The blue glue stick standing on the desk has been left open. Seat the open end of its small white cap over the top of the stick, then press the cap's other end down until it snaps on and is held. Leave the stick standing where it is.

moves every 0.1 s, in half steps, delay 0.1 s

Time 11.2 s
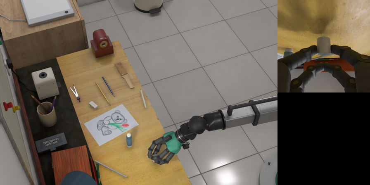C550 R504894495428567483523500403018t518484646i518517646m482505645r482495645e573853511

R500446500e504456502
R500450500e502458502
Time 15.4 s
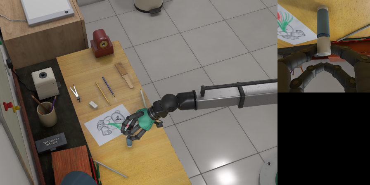C550 R476881516426567491512500401018t518484646i518517646m482505645r482495645e546840525

R500506500
R500504500
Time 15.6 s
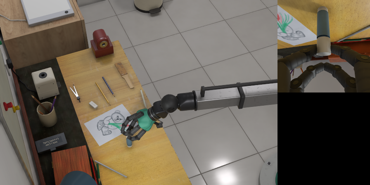C550 R476881516426567491512500401018t518484646i518517646m482505645r482495645e546841525

R500504500
R500504500
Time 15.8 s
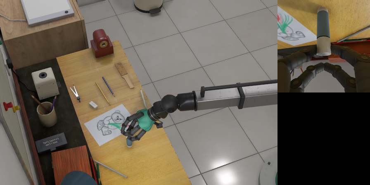C550 R476882516426567491512500401018t518484646i518517646m482505645r482495645e546841525

R500500500
hold
hold
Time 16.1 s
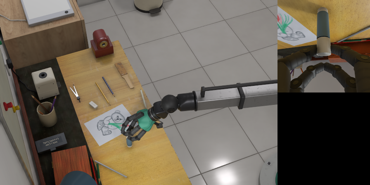C550 R476882516426567491512500401018t518484646i518517646m482505645r482495645e546841525

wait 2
Rt500492499i500503499
Rt500489499i500506499
Ri500505498
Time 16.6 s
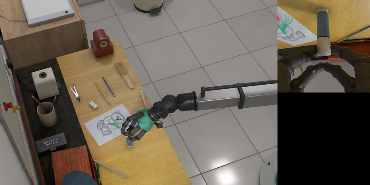C550 R476882516426567491512500401019t518483646i518517646m482505645r482495645e546841525

Rt500487500i500507500
Rt500493501i500510501
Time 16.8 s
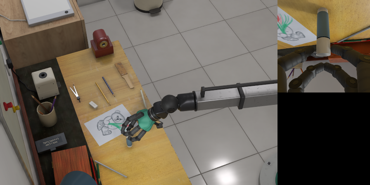C550 R476882516426567491512500401031t518474645i518521645m482505645r482495645e546841525

Rt500497501i500509502
hold
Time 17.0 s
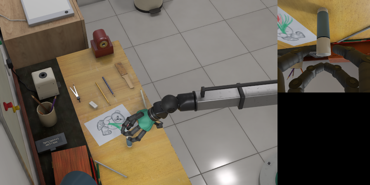C550 R476882516426567491512500401038t518469645i518523645m482505645r482495645e546841525

hold
hold
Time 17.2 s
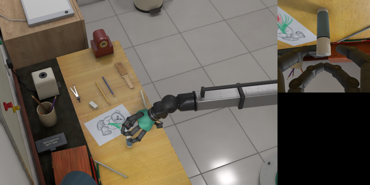C550 R476882516426567491512500401046t518468646i518531646m482505645r482495645e546841525

R512500501
R524500503
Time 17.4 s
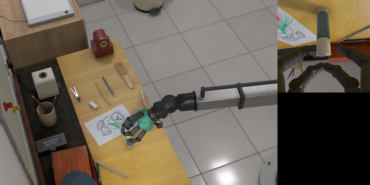C550 R476882516426567491512500401046t518469646i518531646m482505645r482495645e546841525

R526500503
R522500502
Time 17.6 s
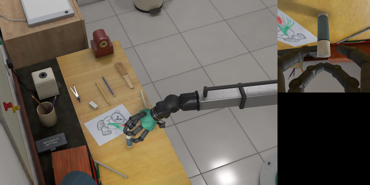C550 R479882517426567491512500401046t518469646i518531646m482505645r482495645e548841526

R514500501
hold
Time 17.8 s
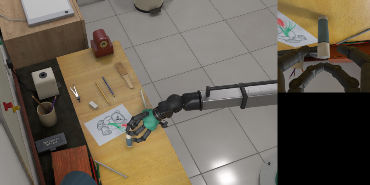C550 R481882517426567491512500401046t518469646i518531646m482505645r482495645e551841526

hold
hold
hold
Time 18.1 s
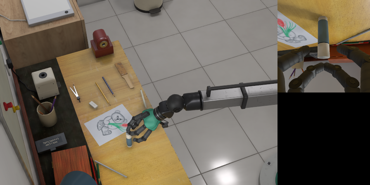C550 R481882517426567491512500401046t518469646i518531646m482505645r482495645e552841526

R500502500
R500504500
R500508500
R500508500
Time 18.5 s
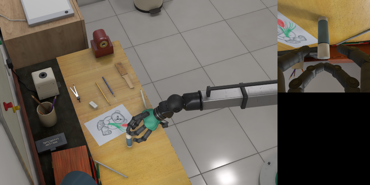C550 R481883517426567491512500401046t518469646i518531646m482505645r482495645e552841526

R500508500e500508500
R500510500e500510500
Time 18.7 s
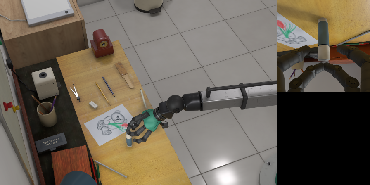C550 R481883517426567491512500401046t518469646i518531646m482505645r482495645e552842526

R500510500e500510500
R500510500e500508500
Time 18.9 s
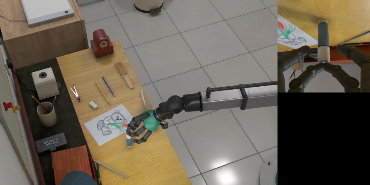C550 R481884517426567491512500401046t518469646i518531646m482505645r482495645e552843526

R500512500e500508500
R500512500e498506498
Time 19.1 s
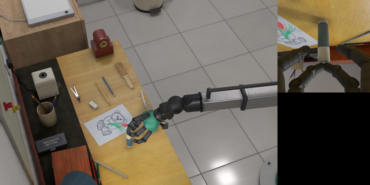C550 R481884517425566491512500401046t518469646i518531646m482505645r482495645e552844526

R498504500500500500500
hold
